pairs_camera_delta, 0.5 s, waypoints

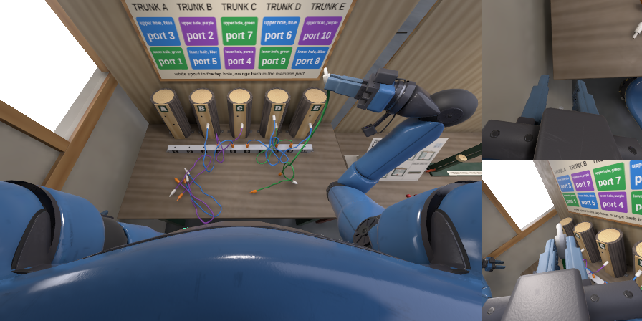R 232 -198 409, -84 -41 35, 54 -62 57, 15. L -548 201 618, -22 -5 97, 91 34 22, 36. Base. Head 0 62. Camera 1738, 0 -47 -88

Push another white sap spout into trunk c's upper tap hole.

R: position x=+0 y=-4 z=-10 rotation rx=+2.6 ry=-0.5 rz=-0.5 grip=-15 | L: position x=+0 y=+0 z=+0 | base forward=+0 left=+0 turn_left=+0.0
